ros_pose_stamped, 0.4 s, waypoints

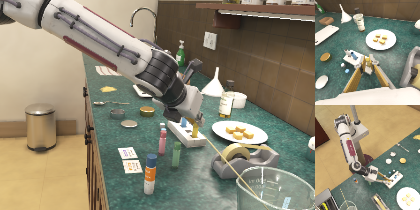R 808 -73 75, 62 52 -59, 65 -76 2, 14. Camera 484 -735 359, 28 90 -32, 96 -27 9
pose: {position: {x: 0.8079, y: -0.0728, z: 0.0750}, orientation: {x: -0.835, y: -0.315, z: -0.426, w: 0.151}}
gripper: {position: 0.0143}

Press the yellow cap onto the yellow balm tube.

pose: {position: {x: 0.8065, y: -0.0719, z: 0.0745}, orientation: {x: -0.839, y: -0.316, z: -0.417, w: 0.149}}
gripper: {position: 0.0356}
